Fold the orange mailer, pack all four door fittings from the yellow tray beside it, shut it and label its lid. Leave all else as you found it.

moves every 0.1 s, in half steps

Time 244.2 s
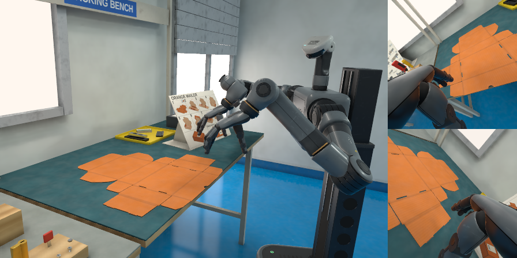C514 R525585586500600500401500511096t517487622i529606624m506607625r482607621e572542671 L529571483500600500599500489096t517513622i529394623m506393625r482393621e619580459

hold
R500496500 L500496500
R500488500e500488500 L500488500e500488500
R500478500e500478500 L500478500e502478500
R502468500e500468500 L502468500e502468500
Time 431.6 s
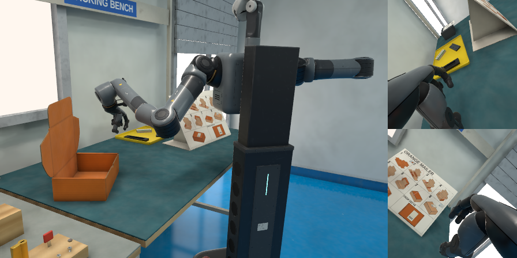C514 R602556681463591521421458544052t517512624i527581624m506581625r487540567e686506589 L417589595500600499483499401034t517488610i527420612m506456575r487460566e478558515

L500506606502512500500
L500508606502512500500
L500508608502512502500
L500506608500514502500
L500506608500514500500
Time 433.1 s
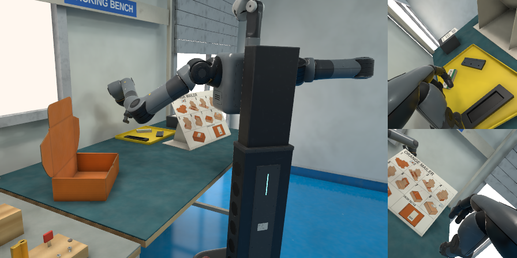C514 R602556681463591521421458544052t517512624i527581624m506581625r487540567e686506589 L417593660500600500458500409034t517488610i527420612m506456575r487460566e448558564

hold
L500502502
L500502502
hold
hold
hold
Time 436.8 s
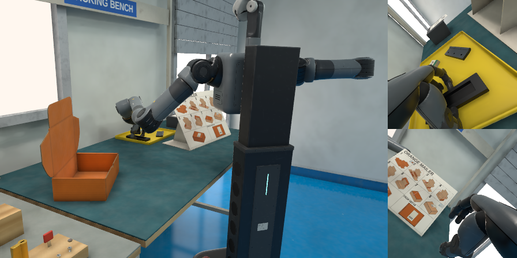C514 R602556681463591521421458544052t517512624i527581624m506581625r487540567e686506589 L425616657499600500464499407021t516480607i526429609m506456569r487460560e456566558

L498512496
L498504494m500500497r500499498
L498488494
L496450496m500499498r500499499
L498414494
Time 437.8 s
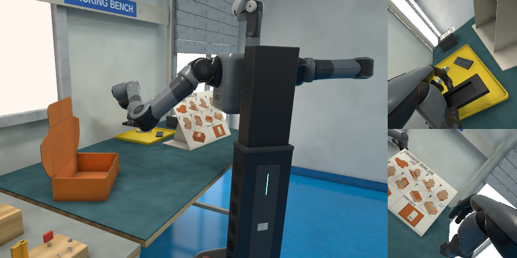C514 R602556681463591520421458544052t517512624i527581624m506581625r487540567e686506589 L423593641499600500469500405021t516480608i526430609m506455564r487458557e456561542

L490492394500490500500
L490492394498488500500
L492492394498488498500
L490494392498488498500
L490494392500488500500
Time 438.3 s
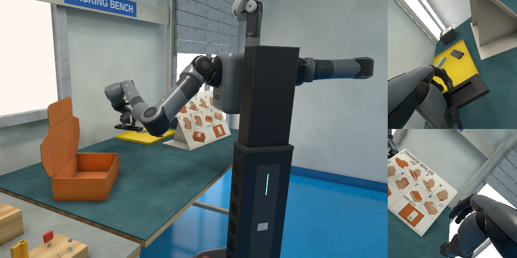C514 R602556681463591520421458544052t517512624i527581624m506581625r487540567e686506589 L421591612500600500480500402021t516480608i526430609m506455564r487458557e469559522

L490494394500488500500
L492492394498490498500
L492492394498490498500
L490494394498488500500
L488494395498488500500
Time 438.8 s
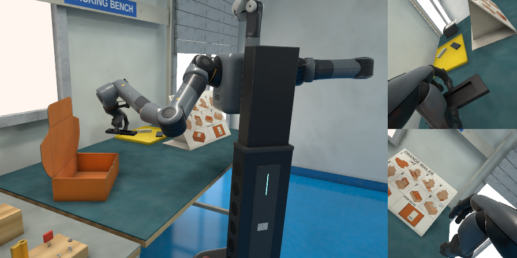C514 R602556681463591520421458544052t517512624i527581624m506581625r487540567e686506589 L419589583499600500491500400021t516480608i526430609m506455564r487458557e485555509

L488492395500490498500
L488494397500490498500
L486498397498492500500e534506496
L486500395498492500500e527516506
L484502397500492498500e518504499
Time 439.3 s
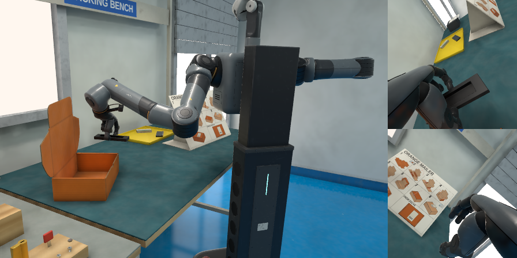C514 R602556681463591520421458544052t517512624i527581624m506581625r487540567e686506589 L416587554499600500500500400021t516480608i526430609m506455564r487458557e496555505

L482504397500494500500
L480504397498496500500
L480504397498496500500
L482504397498494500500
L482504397498494500500
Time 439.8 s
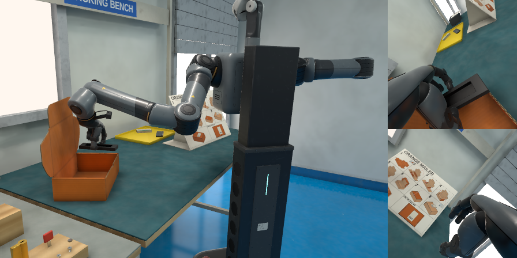C514 R602556681463591520421458544052t517512624i527581624m506581625r487540567e686506589 L411589528500600501504501400021t516480608i526430609m506455564r487458557e496551502

L483502405500496500500
L490502443500496500500
L497500482498498500500
hold
L500498502
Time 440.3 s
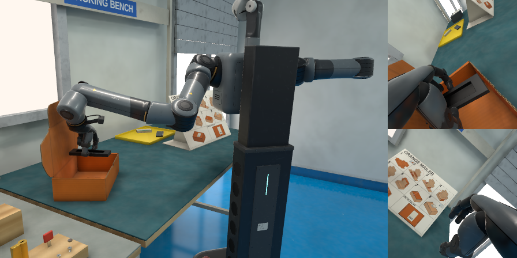C514 R602556681463591521421458544052t517512624i527581624m506581625r487540567e686506589 L408589512500600500508500400021t516480608i526430609m506455564r487458557e493548501

hold
L500506500
L500534502
L500566504
L498578504
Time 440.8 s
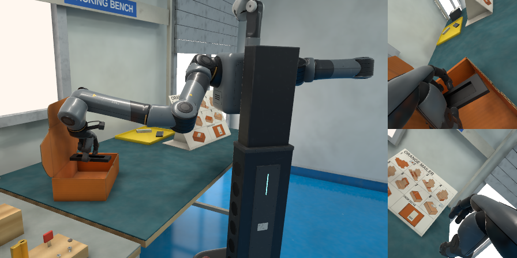C514 R602556681463591521421458544052t517512624i527581624m506581625r487540567e686506589 L408594512500600500508500400021t516480608i526430609m506455564r487458557e493551503

L498578504
L500566504
L502554502
L500542500
L500532500
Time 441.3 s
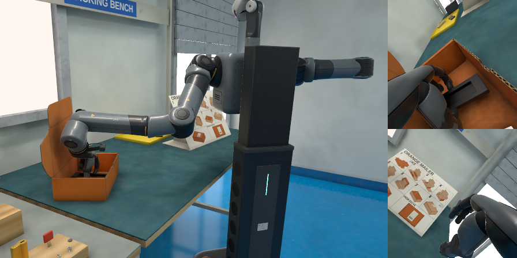C514 R602556681463591521421458544052t517512624i527581624m506581625r487540567e686506589 L408614512500600500508500400021t516480608i526430609m506455564r487458557e492556507

L500516500
hold
hold
L500502500t501495499i499507498
Lt500500499i500501500
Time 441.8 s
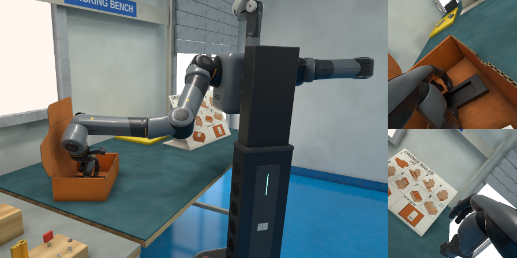C514 R602556681463591521421458544052t517512624i527581624m506581625r487540567e686506589 L408616512500600500507500400021t516480608i526429609m506455564r487458557e491556507

Lt500501500i500499500
Lt500502500i500499500
L500500500t500503500i500498499
Lt500503500i500498500
Lt501507503i501493502m500501504r500501504
Lt501504502m500500506r500502506
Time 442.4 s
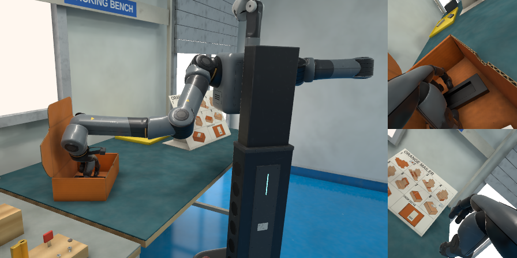C514 R602556681463591520421458544052t517512624i527581624m506581625r487540567e686506589 L408616512500600500507500400029t516485608i527424609m506455565r487458558e491556507

Lm500500506r500502506
Lm500500506r500501505
Lm500501505r500500504
hold
hold
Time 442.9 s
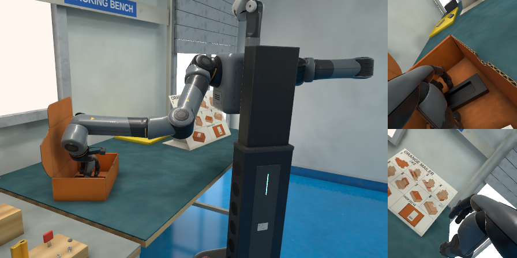C514 R602556681463591520421458544052t517512624i527581624m506581625r487540567e686506589 L408616512500600500508500400033t517487610i527420611m506456575r487460566e491556507

Lm500500501
hold
L500498498
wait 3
L500452500t500500501i500500501
L500406500
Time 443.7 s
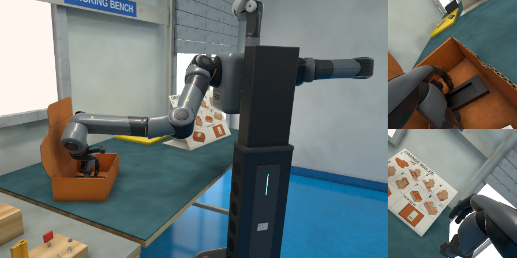C514 R602556681463591521421458544052t517512624i527581624m506581625r487540567e686506589 L408612512500600500508500400033t517487610i527420611m506456575r487460566e492555506

L502390504
L505396512500502500500
L509424543500508498500
L514456579502512498500
L515480601502514498500
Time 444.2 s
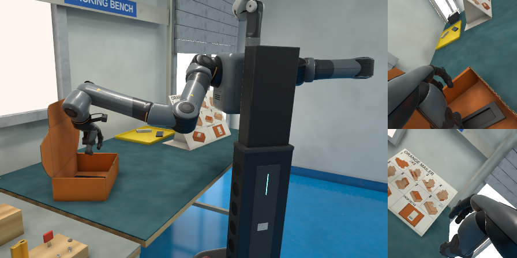C514 R602556681463591521421458544052t517512624i527581624m506581625r487540567e686506589 L410589522500600500503500400033t517487610i527420612m506456575r487460566e494550502

L518492607500514500500
L520496607500514500500
L520496607502516500500
L520496605502518500500
L522498605502518500500
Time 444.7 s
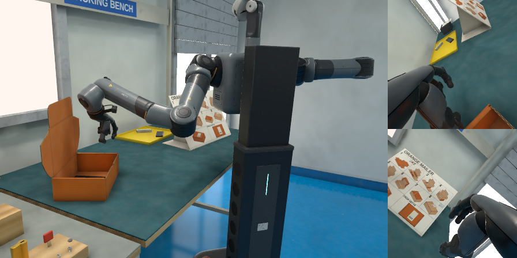C514 R602556681463591521421458544052t517512624i527581624m506581625r487540567e686506589 L415587551500600499488499401033t517487610i527420612m506456575r487460566e493555506

L524500607502520500500
L526500606504524502500
L530502604504528502500
L532504602504532502500
L534504602504534504500
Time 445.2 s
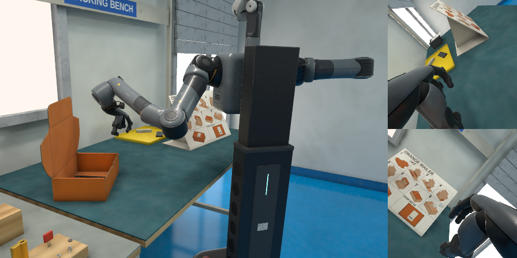C514 R602556681463591521421458544052t517512624i527581624m506581625r487540567e686506589 L422588578499600501467501406033t517487610i527420612m506456575r487460566e484558512

L534504602504532504500
L534504602504532502500
L532504602504532502500
L532506602506534504500
L534506602506534504500
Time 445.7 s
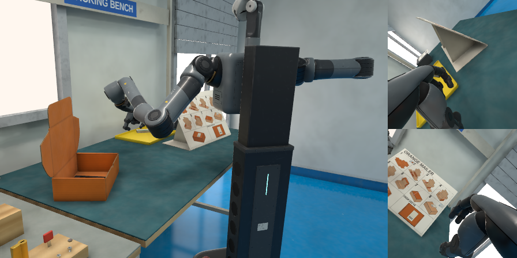C514 R602556681463591521421458544052t517512624i527581624m506581625r487540567e686506589 L432589609497600506436503423033t517487610i527420612m506456575r487460566e470561523

L534504604504532504500
L532504602504532504500
L534504602504532502500
L534504602504532502500
L534504602506532504500
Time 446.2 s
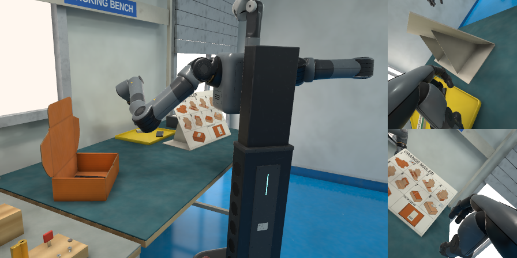C514 R602556681463591521421458544052t517512624i527581624m506581625r487540567e686506589 L441591638497599510415502447033t517487610i527420612m506456575r487460566e455561545

L534504602506532504500
L534504602506532502500
L534504602504534502500
L534504604504534504500
L534504604506532504500
